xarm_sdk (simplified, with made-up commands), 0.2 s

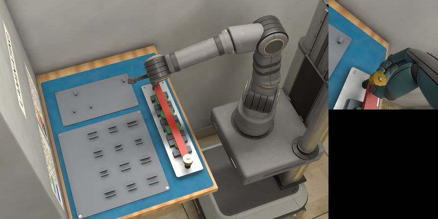R 365 -154 879, -1 0 -100, -32 -95 0, 23, tips 11 21 104, 20 57 104, 5 56 104. Base. Camera 614 655 1980, -18 -52 -83, -94 33 0
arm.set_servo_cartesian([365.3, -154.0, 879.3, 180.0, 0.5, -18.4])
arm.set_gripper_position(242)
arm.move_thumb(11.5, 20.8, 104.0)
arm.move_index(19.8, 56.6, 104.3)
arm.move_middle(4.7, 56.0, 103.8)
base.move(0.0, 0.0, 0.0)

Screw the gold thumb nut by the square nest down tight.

arm.set_servo_cartesian([366.2, -153.3, 880.2, 180.1, 0.0, -53.4])
arm.set_gripper_position(84)
arm.move_thumb(14.5, 32.8, 101.0)
arm.move_index(18.8, 52.6, 103.3)
arm.move_middle(4.7, 53.0, 102.8)
base.move(0.0, -0.2, 0.0)
